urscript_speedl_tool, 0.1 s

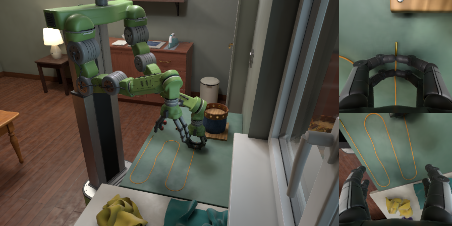R 8 647 967, 0 100 0, 84 0 -54, 126, tips 18 -74 147, 18 74 147, -18 74 147, -18 -74 147. L 140 839 1115, 0 100 -1, 96 0 -28, 0, tips 18 8 131, 18 -7 131, -18 -7 131, -18 6 132. Base. Camera 1638, 0 49 87, 100 0 0

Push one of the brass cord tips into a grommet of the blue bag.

speedl(in_tool([0.000, 0.000, 0.000, 0.00, 0.00, 0.00]), a=5) # right
rq_move(0) # right
set_thumb([0.000, 0.000, 0.000]) # right
set_index([0.000, 0.000, 0.000]) # right
set_middle([0.000, 0.000, 0.000]) # right
set_ring([0.000, 0.000, 0.000]) # right
speedl(in_tool([-0.007, 0.000, -0.032, 0.00, 0.00, 0.00]), a=5) # left
rq_move(255) # left
set_thumb([0.000, -0.010, -0.008]) # left
set_index([0.000, 0.000, 0.000]) # left
set_middle([0.000, 0.010, -0.010]) # left
set_ring([0.000, -0.010, -0.010]) # left
set_base([0.000, 0.000, 0.00])
